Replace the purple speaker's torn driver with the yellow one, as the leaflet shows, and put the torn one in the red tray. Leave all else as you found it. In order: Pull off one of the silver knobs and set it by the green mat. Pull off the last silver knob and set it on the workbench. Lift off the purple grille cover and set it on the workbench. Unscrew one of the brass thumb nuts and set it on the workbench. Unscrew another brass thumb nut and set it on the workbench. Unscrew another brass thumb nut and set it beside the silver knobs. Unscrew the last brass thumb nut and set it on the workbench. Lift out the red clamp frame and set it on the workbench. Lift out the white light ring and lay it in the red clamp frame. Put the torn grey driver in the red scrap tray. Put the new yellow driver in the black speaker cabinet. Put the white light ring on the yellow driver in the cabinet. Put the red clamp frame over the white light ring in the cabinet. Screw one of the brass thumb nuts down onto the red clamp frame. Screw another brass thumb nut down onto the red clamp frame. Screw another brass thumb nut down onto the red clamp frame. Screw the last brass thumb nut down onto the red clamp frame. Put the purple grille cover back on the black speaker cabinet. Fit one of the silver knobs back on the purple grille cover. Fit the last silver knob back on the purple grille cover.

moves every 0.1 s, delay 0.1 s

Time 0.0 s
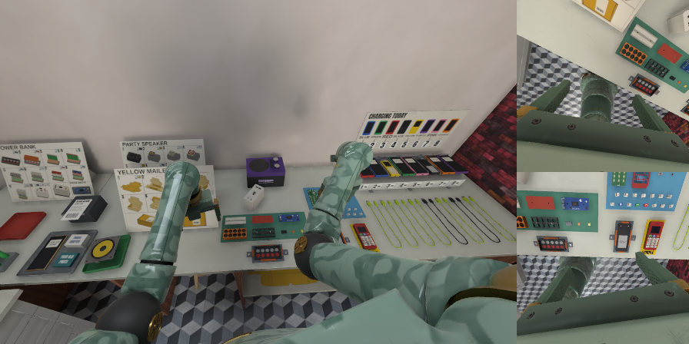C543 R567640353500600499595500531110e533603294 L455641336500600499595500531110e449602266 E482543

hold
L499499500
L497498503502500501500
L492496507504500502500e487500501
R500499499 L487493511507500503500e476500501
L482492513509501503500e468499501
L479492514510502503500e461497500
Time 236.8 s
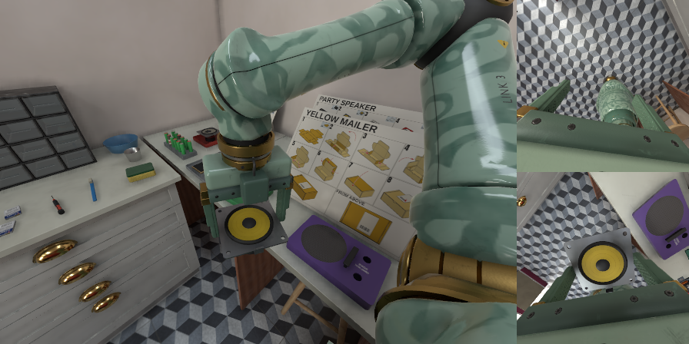C534 R499566306500600500596500528102e568499328 L395582168500600500520500598110e444509119 E456534

B499497462
B499496451
B498494442
B498493435
B498493428
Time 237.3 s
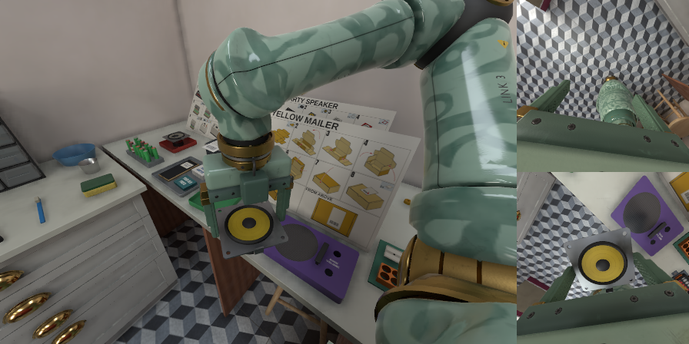C534 R499566306500600500596500528102e570499327 L395582168500600500520500598110e443509120 E456534

B497493422
B497492419
B498492419
B498492418
B497492421
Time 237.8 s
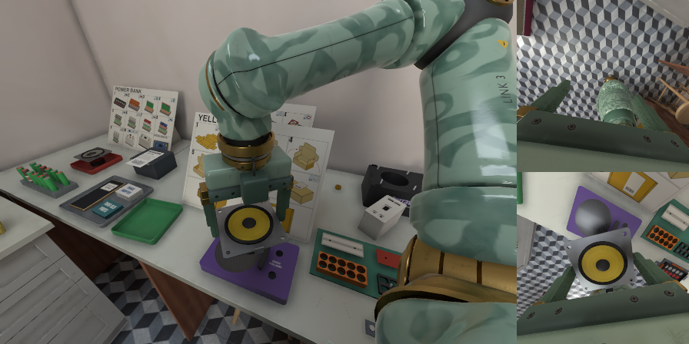C534 R498566306500600500596500528102e566499328 L395581168500600500520500598110e445509118 E456534

B497492425
B498493431
B498494438
B498495447
B499496457
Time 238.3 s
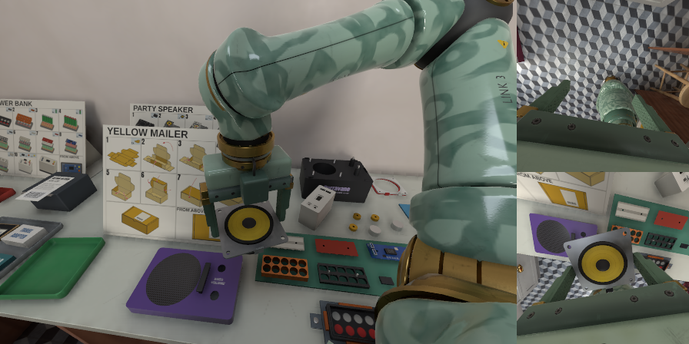C534 R499566306500600500596500528102e569499328 L395581168500600500520500598110e443509119 E456534

B499497467
B499498479
B500499490
hold
hold
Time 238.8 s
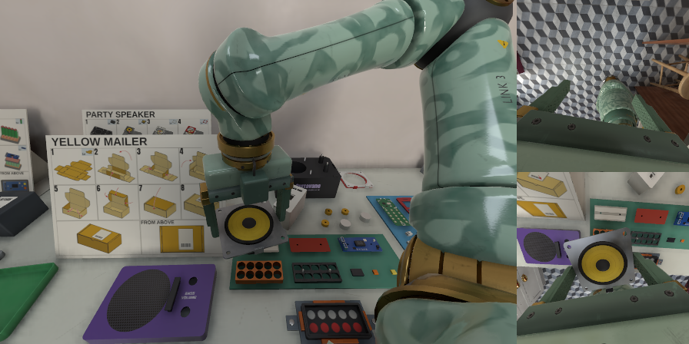C534 R498566306500600500596500528102e566499328 L395581168499600500520500598110e444509118 E456534

hold
hold
R510499511500501500500
R519500523500502500500
R528500533500503500500e537527504
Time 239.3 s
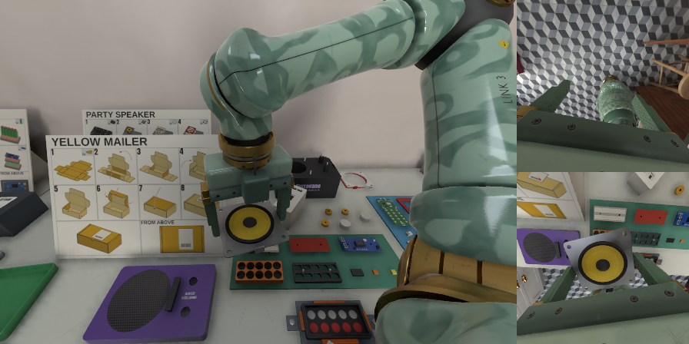C534 R501566309500600500596500527102e572502329 L395582168500600500520500598110e445509118 E456534

R532500539501503500500e540533503
R532501542501503500500e538536501
R531501543501503499500e534534499
R529502544501504499500e526533499
R527502545501504499500
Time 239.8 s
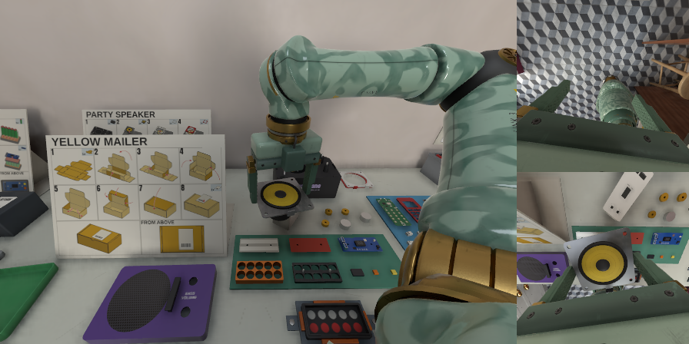C534 R517567330499600499598501522102e590520329 L395581168500600500520500598110e445509118 E456534

R523503546501504499500
R520503546501505500500
R516503546500505500500
R514503546501504500500
R512504547501504499500
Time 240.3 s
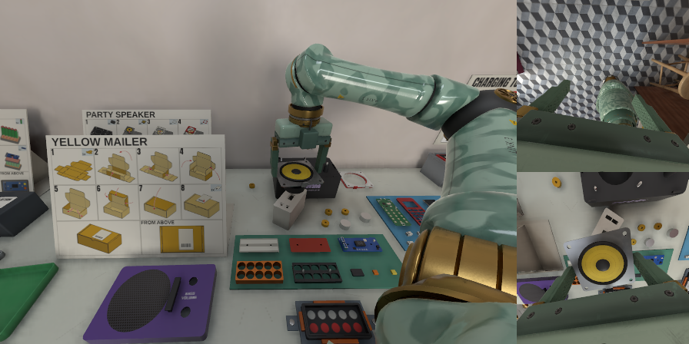C534 R528570354499600499599501514102e594529329 L395581168500600500520500598110e444509118 E456534

R510504548501505499500e491498506
R508504548501505500500
R508504548501505500500
R507504547501505500500
R507503545501504500500
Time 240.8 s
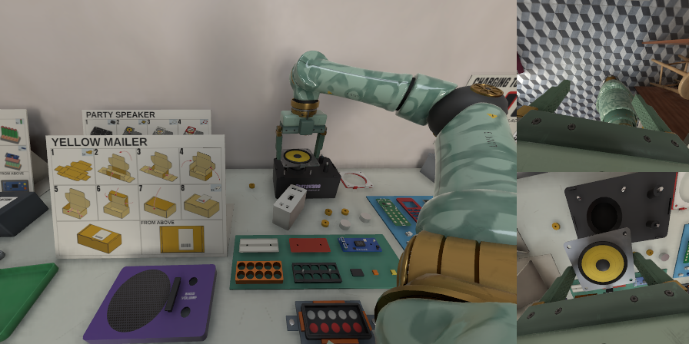C534 R533573379500600499600500505102e587525333 L395582168499600500520500598110e444509118 E456534

R506503539501503500500
R504502530502503500500
R502500517
hold
hold
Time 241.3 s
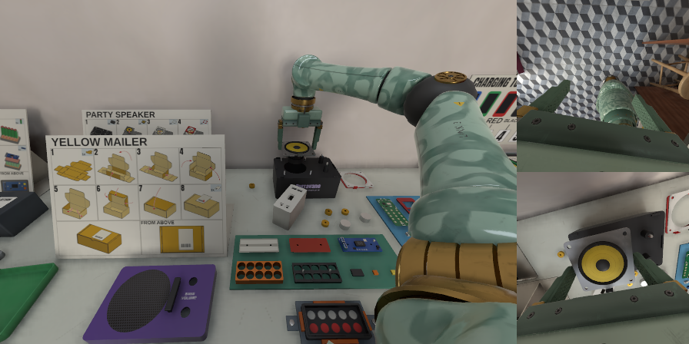C534 R535575394500600500600500500102e580523336 L395582168500600500520500598110e445509118 E456534

hold
R500506495
R501513491499500500500
R501518491
R501519495
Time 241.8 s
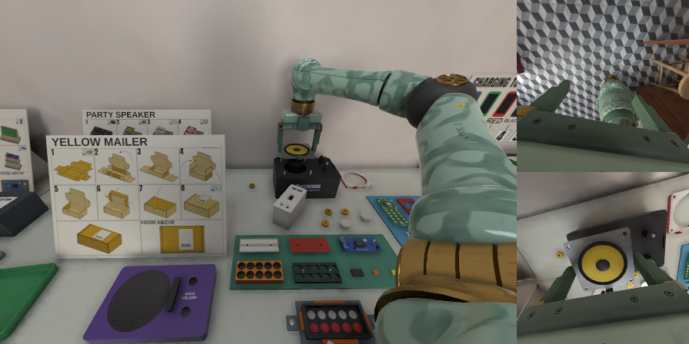C534 R535579392500600500600500500102e582525336 L395582168500600500520500598110e444509118 E456534

R500519497
R500516499
R500509499e502508501
Re502505500
hold
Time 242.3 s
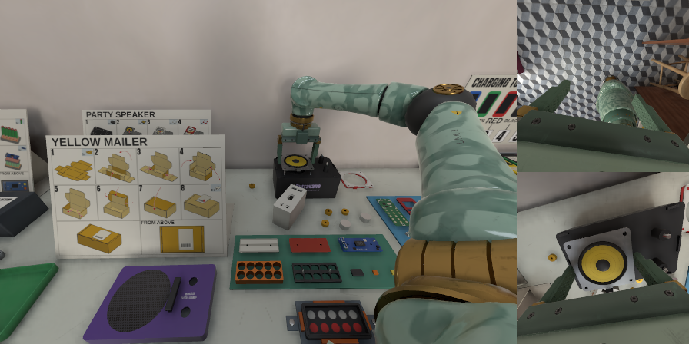C534 R536587391500600499600500500102e583529336 L395582168500600500520500598110e445509118 E456534

hold
hold
R500501500
R500503500501500500500
R500504500
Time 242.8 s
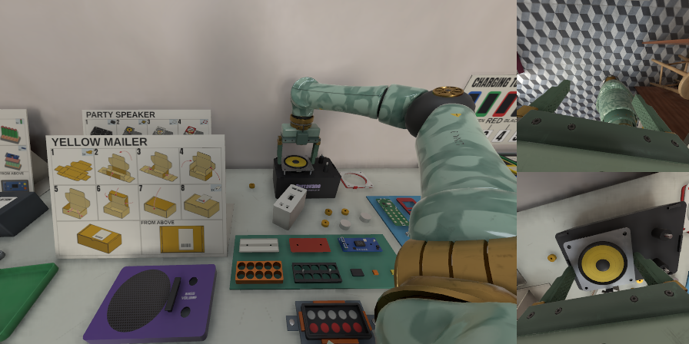C534 R536588391500600500600500500102e583529336 L395582168500600500520500598110e444509118 E456534

R501503500
R500504499
R500504499
R500504499
R500503500
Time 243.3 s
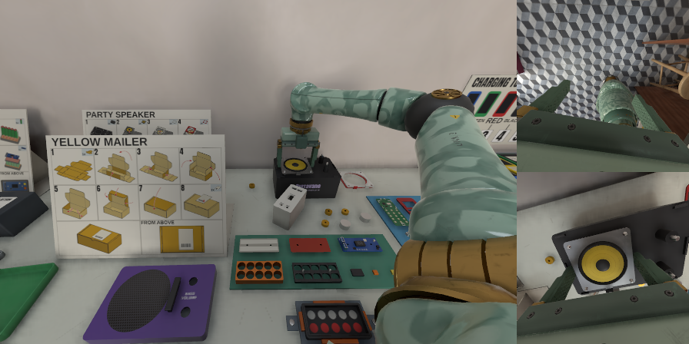C534 R536591391500600500600500500102e583530337 L395582168500600500520500598110e444509118 E456534

R500502500
hold
hold
R501499499500500500510
R501499499500500500504
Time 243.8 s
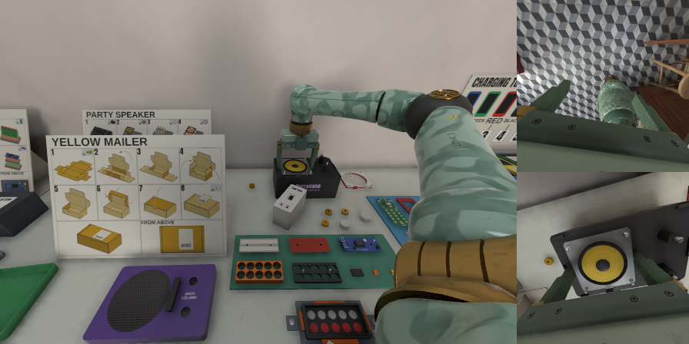C534 R536592391500600500600500500104e583530337 L395582168500600500520500598110e444509118 E456534

hold
R499500500
R500499500
R500493500
R501485500
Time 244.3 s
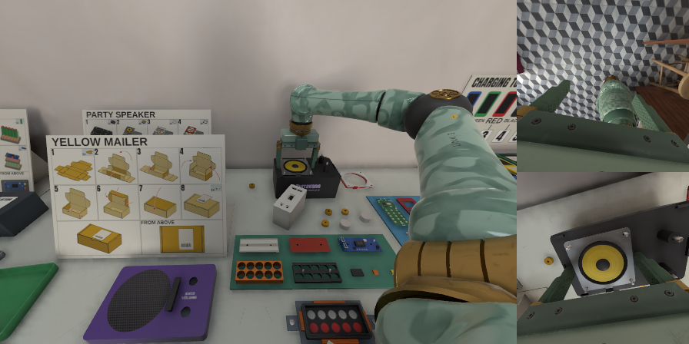C534 R536591391500600500600500500106e583530337 L395582168500600500520500598110e444509118 E456534

R501480499
R504478499500498500500
R518479499500488500500
R534482499500477500500
R546489498500470500500
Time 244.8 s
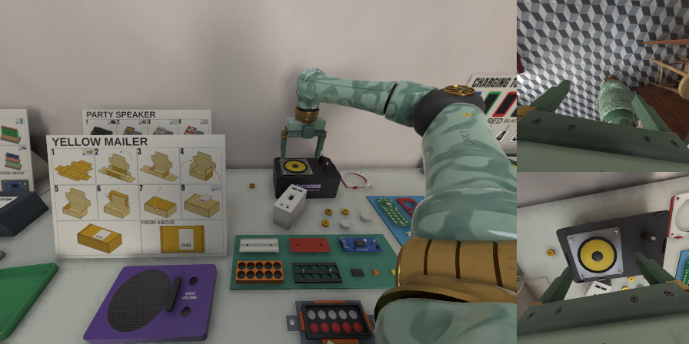C534 R543581391499600500599500517106e588530334 L395582168500600500520500598110e445509118 E456534

R551495498500466499500
R552499498500464499500
R553500498500464499500
R553503498500464499500
R553506498500465498500
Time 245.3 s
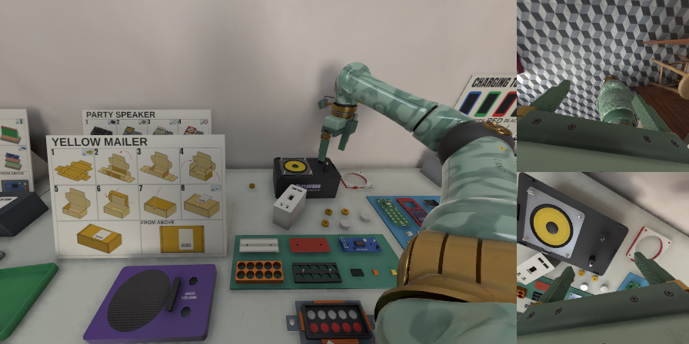C534 R569580389499600500569501572106e600544327 L395582168500600500520500598110e444509118 E456534

R553510498500465498500
R552513498500465499460e509524490
R550518498500466499460e508523488
R546522498500469498460e506520490
R536526499501476498460e503522492
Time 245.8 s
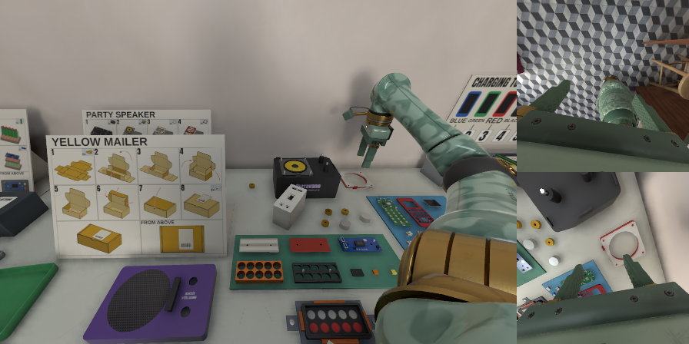C534 R595587388499600500514500599061e605557321 L395581168500600500520500598110e444509118 E456534

R526529499501483499460e501522493
R515532500500491499484e498522495
R508533500500496499500
R503531500
R501525500
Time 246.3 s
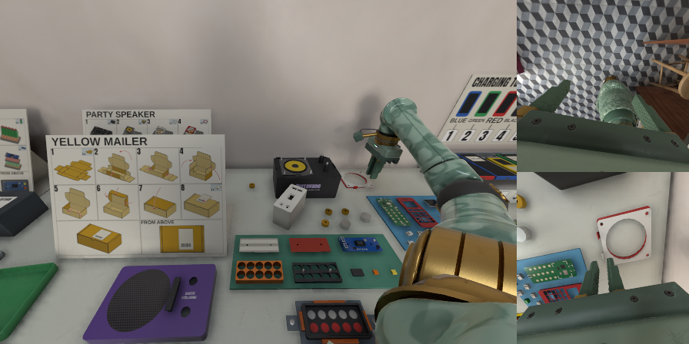C534 R603603388499600500497500600015e604568318 L395581168500600500520500598110e445509118 E456534

R500515500
R500505500
hold
hold
hold
R502509499500501500500
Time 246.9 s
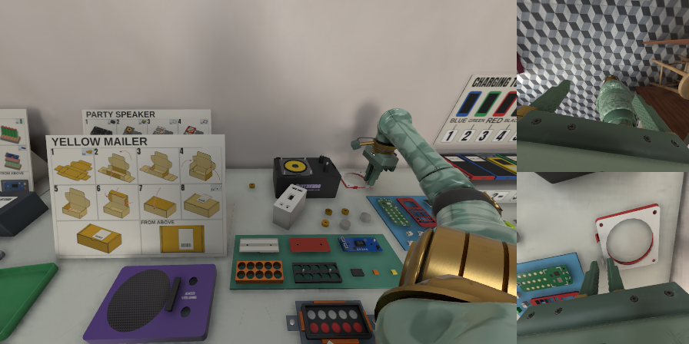C534 R602607388500600500497500600015e603570318 L395581168500600500520500598110e445509118 E456534

R503517499
R502513499500501500500
R500504500
hold
hold
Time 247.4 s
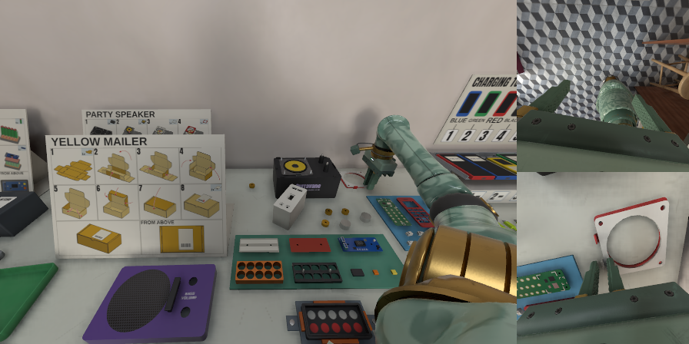C534 R603612388500600500499500600015e603573317 L395581168500600500520500598110e445509118 E456534

hold
R501500500500500500485
hold
R500499499
hold
hold
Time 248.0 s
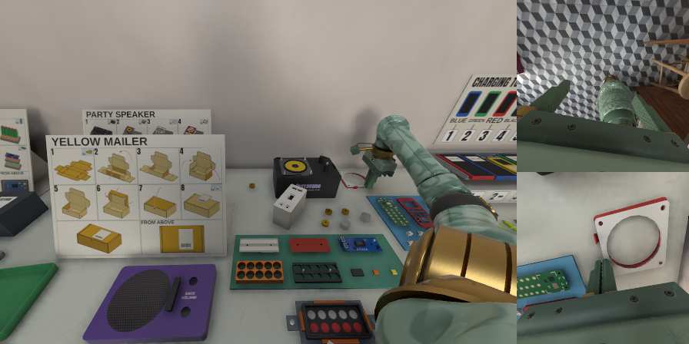C534 R603612388500600500499500600001e603573317 L395581168500600500520500598110e445509118 E456534

R500500500
hold
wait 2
R500494500
R500487500
R500477499
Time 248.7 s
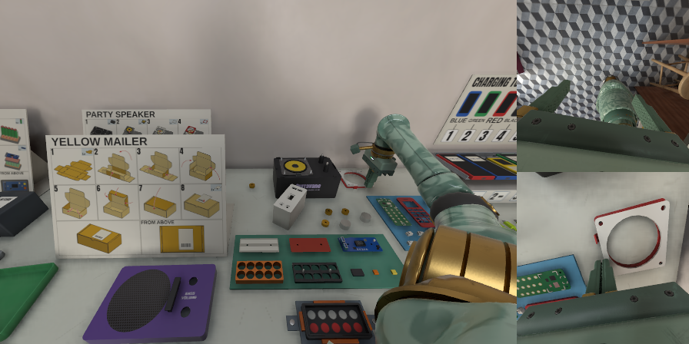C534 R603610388500600500499500600001e603572318 L395581168500600500520500598110e445509118 E456534

R500469499
R498459499
R493453498
R482454494
R471461490e506472501
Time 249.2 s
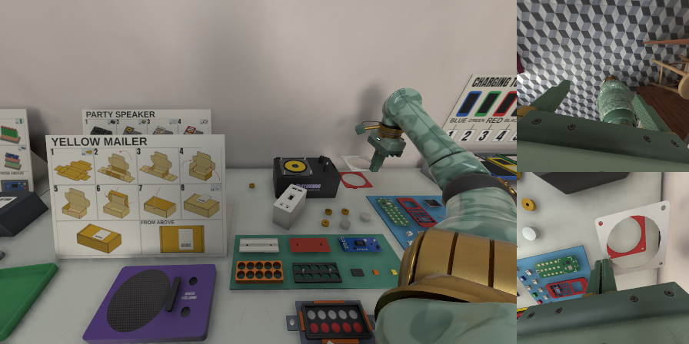C534 R600589387500600501499499600001e606560319 L395581168499600500520500598110e445509118 E456534

R461471488e505476500
R455479486e502481502
R452485484e500486503
R451490484
R450495484499500501500
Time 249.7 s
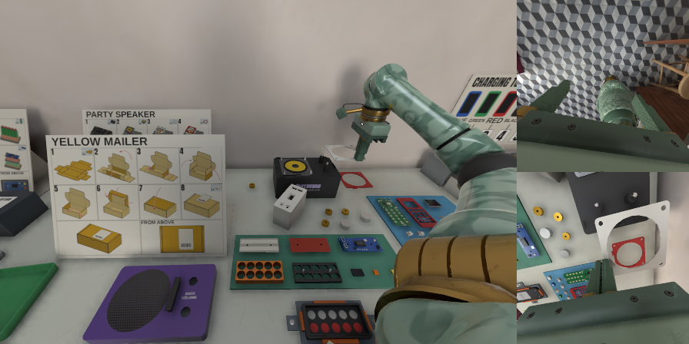C534 R577578380501600501499499600001e607551320 L395581168500600500520500598110e445509118 E456534

R450498484
R450500484
R450502483
R453505484
R458509486
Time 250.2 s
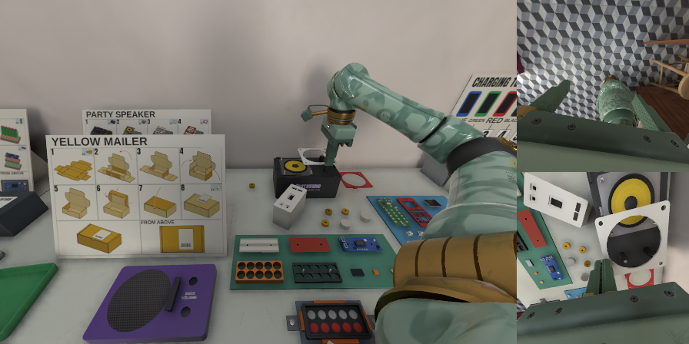C534 R551579372501600500499500600001e602545326 L395581168499600500520500598110e445509118 E456534

R467513489
R478515493
R490510496
R497503499
hold
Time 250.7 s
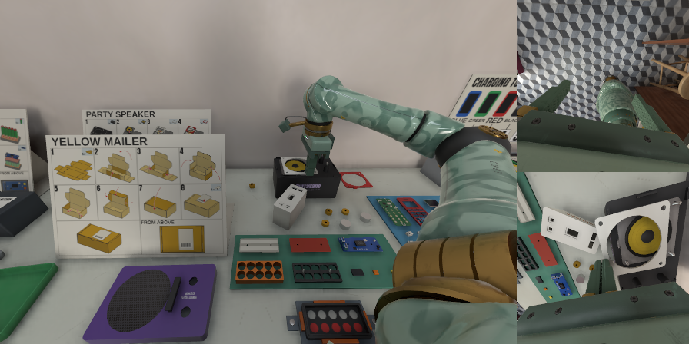C534 R541584369500600500499500600001e599543328 L395581168500600500520500598110e445509118 E456534

R500500500
R500500501
R500501506
R500502513
R500502517
R500502516500500501500
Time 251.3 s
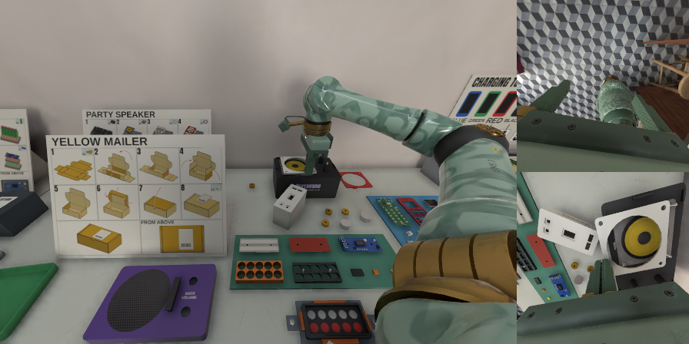C534 R541585373500600500499500600001e597542330 L395581168500600500520500598110e445509118 E456534

R501503512
R501504508
R500505504
R500506501
R500506499
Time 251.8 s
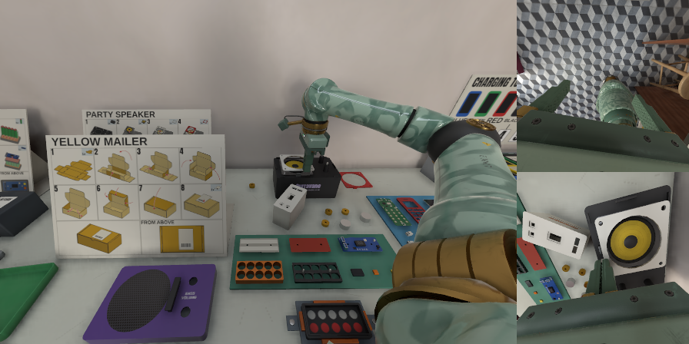C534 R541587377499600500499500600001e596541331 L395581168500600500520500598110e445509118 E456534

R500506499
R500506500
R500505500
R500503500
hold
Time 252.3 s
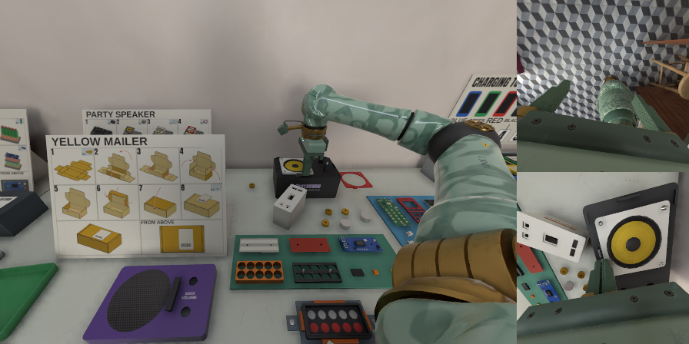C534 R541590377499600500499500600001e596542330 L395581168500600500520500598110e445509118 E456534

hold
hold
R501501499500500500512
hold
R500500500
hold
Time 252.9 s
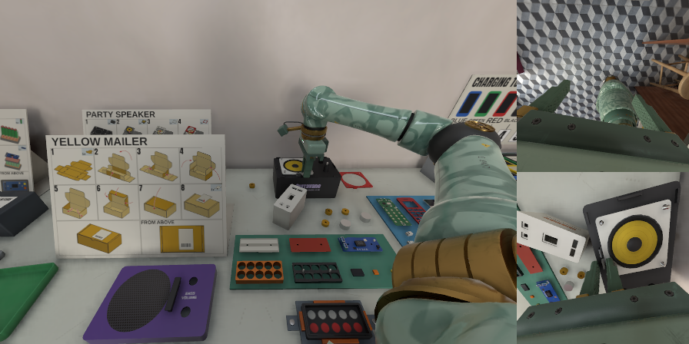C534 R541590377499600500499500600013e596542330 L395581168500600500520500598110e445509118 E456534

R500497500
R500493500
R501488500
R502483500
R511481502
R526483505
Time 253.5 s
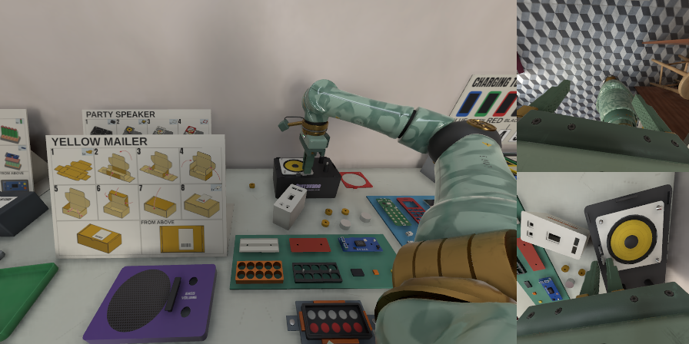C534 R542585377499600500499500600013e596541330 L395581168500600500520500598110e445509118 E456534

R540487508
R547491509
R549498509500499499500
R548508509
R546518509
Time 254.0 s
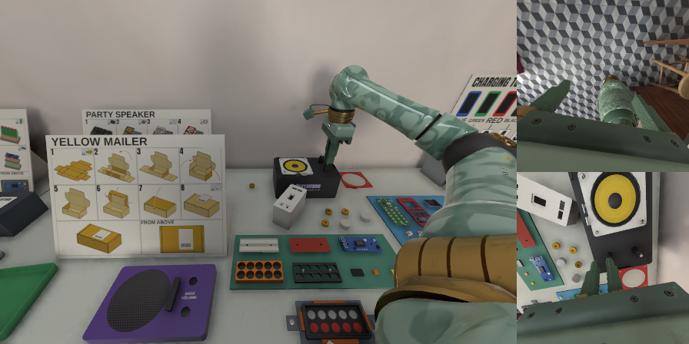C534 R564581381499600500498500600013e603548324 L395581168500600500520500598110e445509118 E456534

R543526509
R541531508
R539533508e508512490
R534533507
R528534506
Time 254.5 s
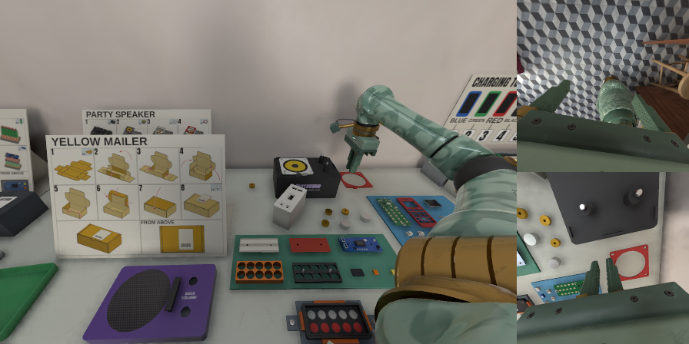C534 R585595386499600499498501600013e608555319 L395581168500600500520500598110e445509118 E456534

R519532504
R511528502
R505519501
R501509500
hold
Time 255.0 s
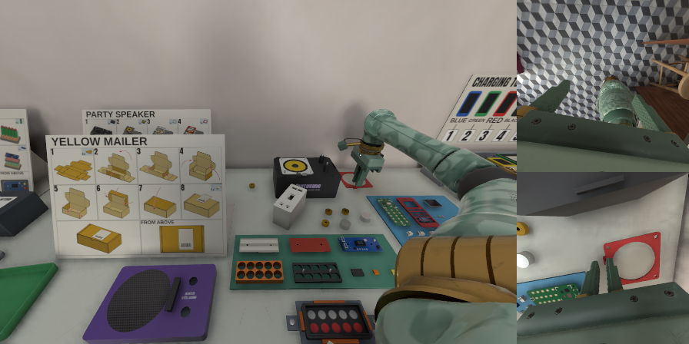C534 R592609387500600499498501600013e608558317 L395581168500600500520500598110e445509118 E456534

R500500500500499500500
hold
hold
hold
R501506500500501500500
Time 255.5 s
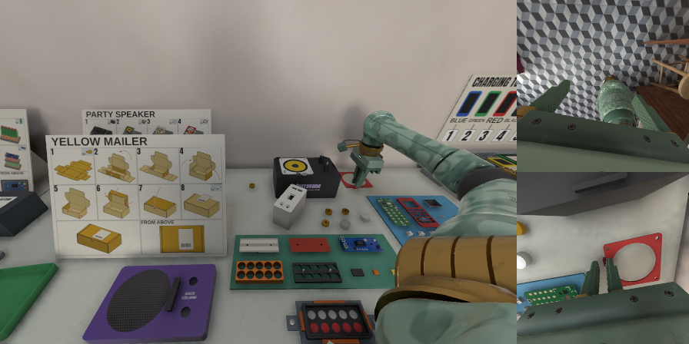C534 R592609387500600500497500600013e608558317 L395581168500600500520500598110e445509118 E456534

R502512501
R502510502
R500503501501500500500
hold
hold
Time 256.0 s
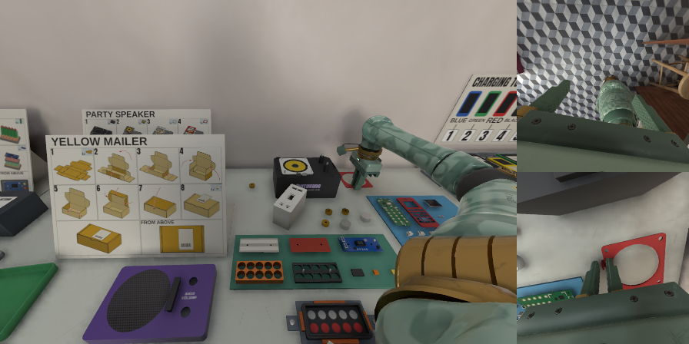C534 R592612387500600500498500600013e608558317 L395581168500600500520500598110e445509118 E456534

hold
R501500500500500500487
hold
hold
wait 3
R500495499
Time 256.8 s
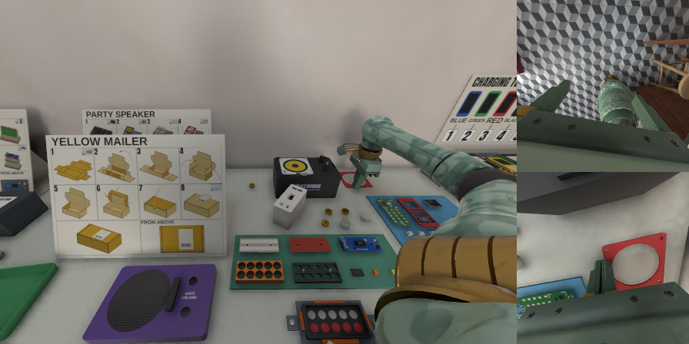C534 R593612387500600500498500600001e608558317 L395581168500600500520500598110e445509118 E456534

R500488499
R500477499
R499468500
R498459499
R494453498
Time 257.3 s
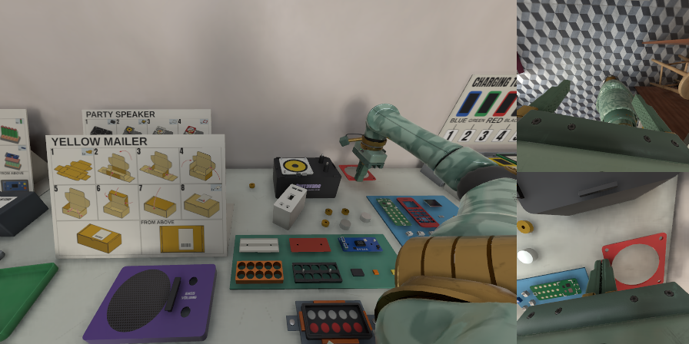C534 R592599387500600500498500600001e608556318 L395581168499600500520500598110e445509118 E456534

R484455494
R472460491
R462469488
R456477486
R453485485
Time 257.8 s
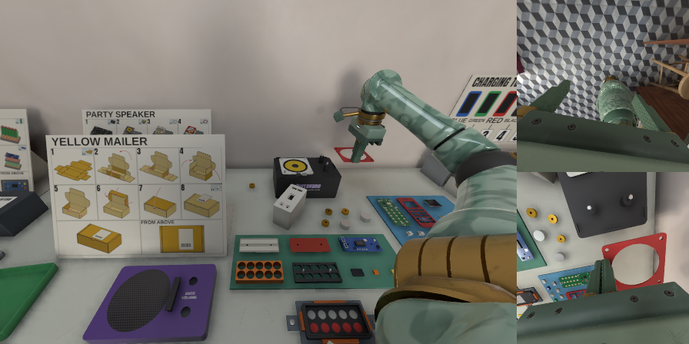C534 R575580382500600501498499600001e606550321 L395581168499600500520500598110e445509118 E456534

R451490485
R450495484
R449498484
R449500484499501501500
R450501484
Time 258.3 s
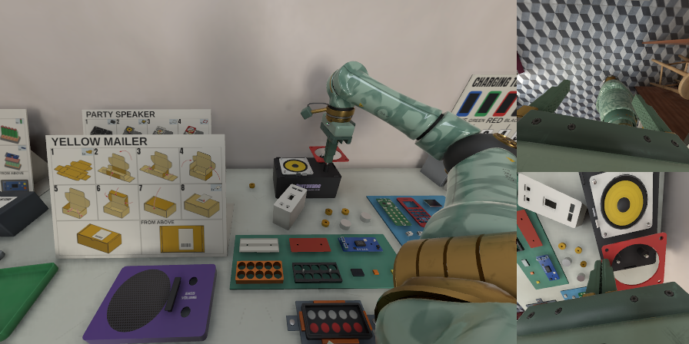C534 R551578375500600501499499600001e600544327 L395581168499600500520500598110e445509118 E456534

R452505484
R456509486
R467514489
R479515493
R490510496
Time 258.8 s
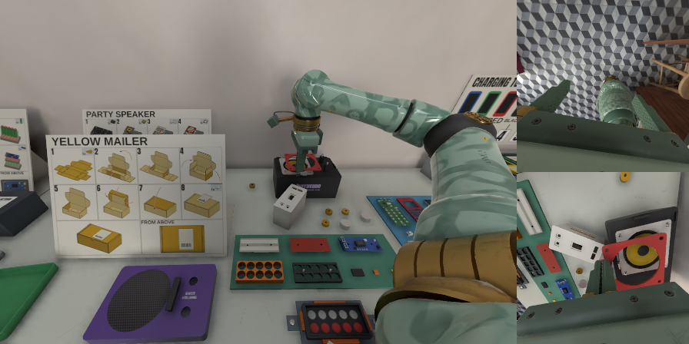C534 R532583369500600500499500600001e593538332 L395581168500600500520500598110e445509118 E456534

R496504498
hold
hold
R500500508
R500501515
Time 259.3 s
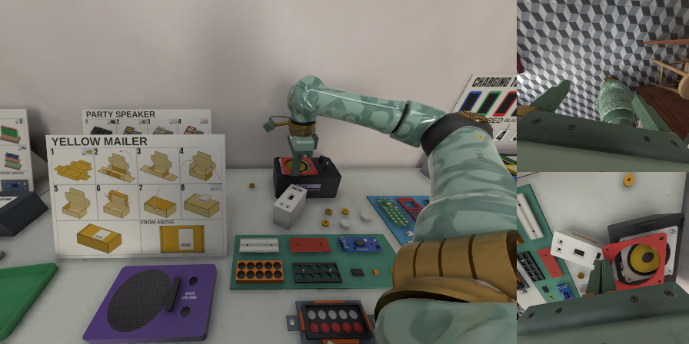C534 R531584370500600500499500600001e592538333 L395581168500600500520500598110e445509118 E456534

R500502518
R500503516
R500504511500500500500e494502504 Le499500500
R500505506
R501506502
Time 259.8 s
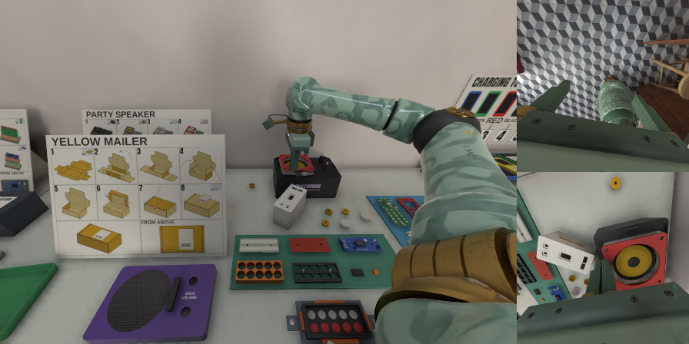C534 R531586377500600499499501600001e589538335 L395581168500600500520500598110e445509118 E456534

R500506500
R500507500
R500506500
hold
R501501499
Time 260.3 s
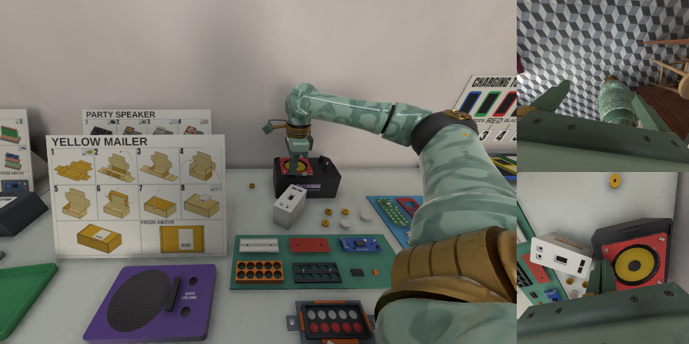C534 R531589377500600500499500600001e589538335 L395581168500600500520500598110e445509118 E456534

hold
hold
R500500500
hold
hold
hold
R500500500500500500512
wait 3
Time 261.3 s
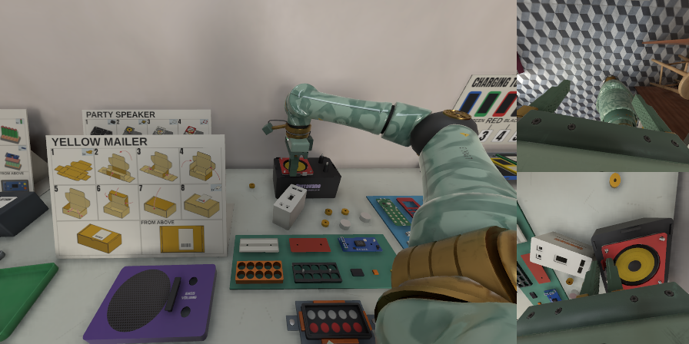C534 R531589377500600500499500600013e589538335 L395581168500600500520500598110e445509118 E456534

R501498499
R501494499
R500489500
R499484501
R492484503500497500500
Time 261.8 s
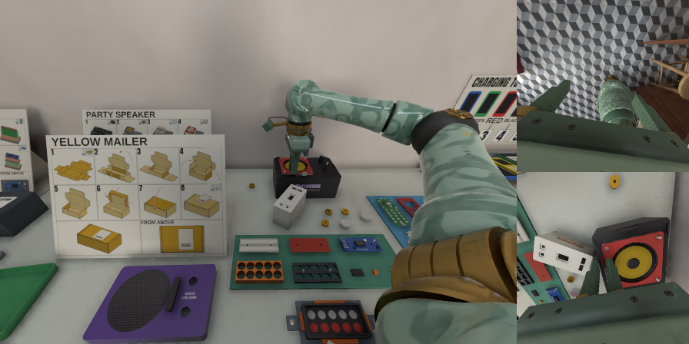C534 R531585378500600500499500600013e588537335 L395581168500600500520500598110e445509118 E456534

R477491509500492500500
R464499514500487500521
R457506517500485500500
R457514517500485500500e458490513
R462525515501486500500e459493511
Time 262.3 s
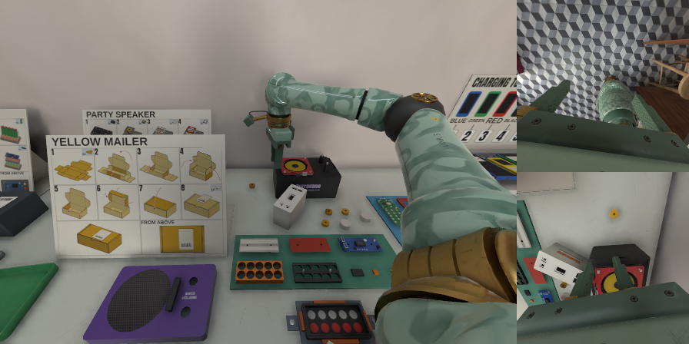C534 R513586385500600499478501598034e571531342 L395581168499600500520500598110e445509118 E456534

R468533513501488500500e463497508
R474537511501491501500e467502507
R479536509501493501500e472505505
R484530506501494501500e479506503
R489521504501496501500e484504502
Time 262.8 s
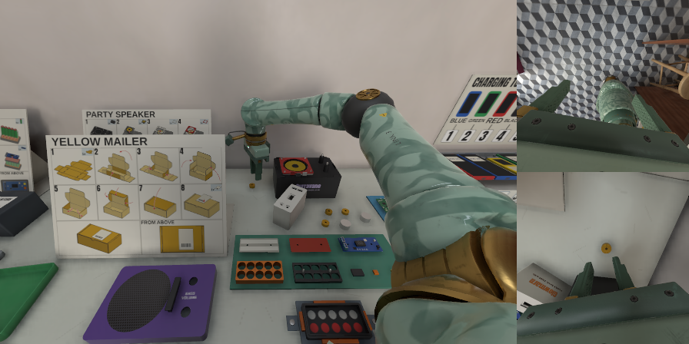C534 R500603390500600499462501593034e554532345 L395581168499600500520500598110e445509118 E456534

R495510502
hold
R501500500
hold
R500502500500499500500
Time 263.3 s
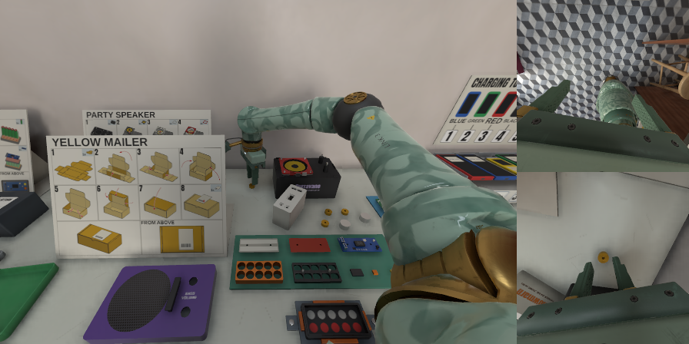C534 R499606391500600500461500592034e552533346 L395582168500600500520500598110e444509118 E456534

R499508500
R499513500
R499515500
R500512500
hold
